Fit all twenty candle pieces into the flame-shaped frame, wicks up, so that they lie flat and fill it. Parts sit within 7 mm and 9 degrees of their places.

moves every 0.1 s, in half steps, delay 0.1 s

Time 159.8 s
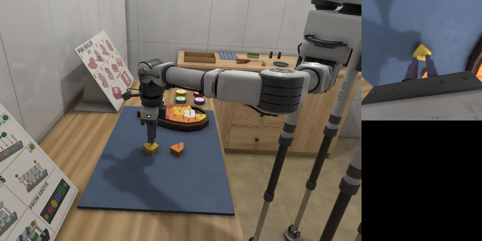C529 R482622437500600500509500600020e555554385

R502524500
R500516500
R500508500
hold
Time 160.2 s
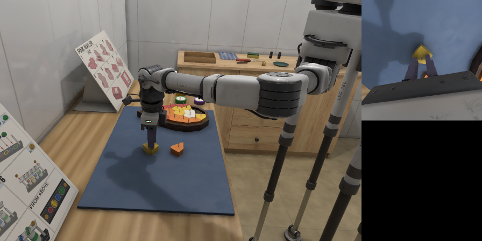C529 R482626438500600500509500600020e555556385

hold
R500500500500500500480
hold
hold
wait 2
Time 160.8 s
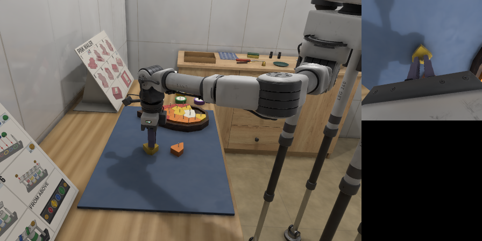C529 R482626438500600500509500600005e555557385

hold
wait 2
R500484500
R500466500
R504448504500494500500
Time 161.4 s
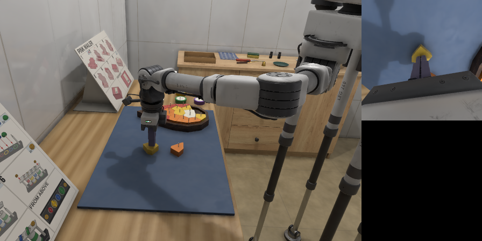C529 R482625438500600500509500600001e555556385

R508438512500486500500
R517444525500470500500
R527458539500452498500
R540476557500432498500
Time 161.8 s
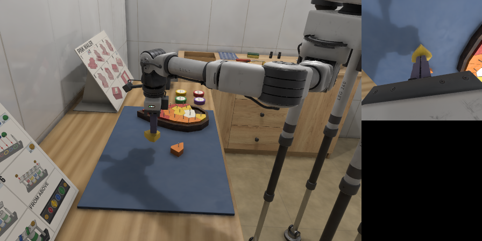C529 R484614440500600500497500600001e556549385

R549488570500416498500
R553496576500410500500
R555498578500408500500
R555500576500406498500
